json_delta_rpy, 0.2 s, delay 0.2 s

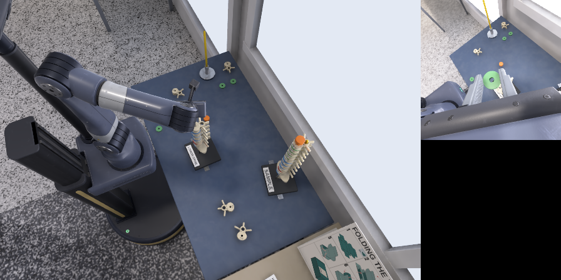R 375 -62 465, 27 61 -74, 92 -40 0, 32. Base. Camera 253 -581 1287, 14 40 -91, 92 -39 -3

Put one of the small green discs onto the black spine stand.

{"arm": {"position": {"x": -0.1, "y": -0.8, "z": -10.2}, "grip": 0.01}}
